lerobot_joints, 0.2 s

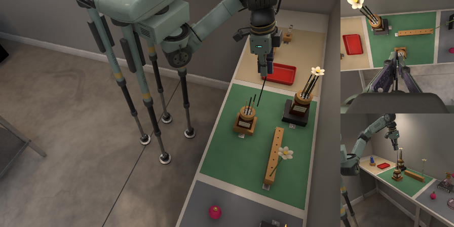R joints -61 120 53 104 62 109 108, 627 -6 304, 22 5 -97, 26 -97 1, 3. Torso joints 618. Base. Camera 830 -571 868, -47 36 -81, 73 68 -12
{"j1.pos": -61.5, "j2.pos": 120.0, "j3.pos": 53.0, "j4.pos": 103.9, "j5.pos": 62.0, "j6.pos": 108.7, "j7.pos": 108.4, "grip.pos": 2, "t1.pos": 618.1, "forward.pos": 0.0, "left.pos": 0.0, "turn_left.pos": 0.0}

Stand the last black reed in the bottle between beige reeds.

{"j1.pos": -63.2, "j2.pos": 122.1, "j3.pos": 50.0, "j4.pos": 107.5, "j5.pos": 57.7, "j6.pos": 109.3, "j7.pos": 101.0, "grip.pos": 0, "t1.pos": 618.1, "forward.pos": -0.1, "left.pos": -0.1, "turn_left.pos": 0.0}
